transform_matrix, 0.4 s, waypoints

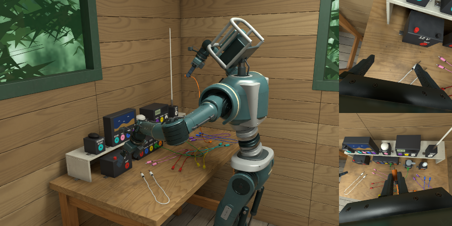R 435 -191 1295, 55 19 -81, 32 -95 0, 12. L 439 397 965, 50 -1 -86, 0 -100 1, 110. Base. Camera -493 1423 1559, 53 -80 -26, -84 -55 -3
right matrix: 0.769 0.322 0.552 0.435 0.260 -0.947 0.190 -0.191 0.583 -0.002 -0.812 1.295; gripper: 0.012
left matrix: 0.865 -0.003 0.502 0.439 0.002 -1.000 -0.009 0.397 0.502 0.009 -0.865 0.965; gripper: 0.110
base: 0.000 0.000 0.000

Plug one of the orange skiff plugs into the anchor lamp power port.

right matrix: 0.512 0.666 0.542 0.436 0.455 -0.746 0.486 -0.121 0.728 -0.003 -0.685 1.421; gripper: 0.000
left matrix: 0.864 -0.003 0.504 0.439 0.004 -1.000 -0.012 0.397 0.504 0.013 -0.864 0.965
